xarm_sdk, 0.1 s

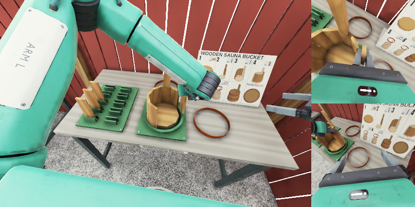R 495 -388 1064, 64 55 -54, 64 -77 -1, 110. L 585 -61 995, 67 17 -72, 30 -95 6, 13. Base. Camera 130 10 1389, 66 10 -74, 15 -99 0
right.set_servo_cartesian([495.2, -388.2, 1064.3, -178.7, -57.6, 38.7])
right.set_gripper_position(850)
left.set_servo_cartesian([585.0, -61.0, 995.4, 175.5, -43.7, 20.6])
left.set_gripper_position(97)
base.move(0.0, 0.0, 0.0)

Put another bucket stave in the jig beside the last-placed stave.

left.set_servo_cartesian([583.2, -51.4, 982.7, 175.5, -44.1, 20.6])
left.set_gripper_position(0)
base.move(0.0, 0.2, 0.0)
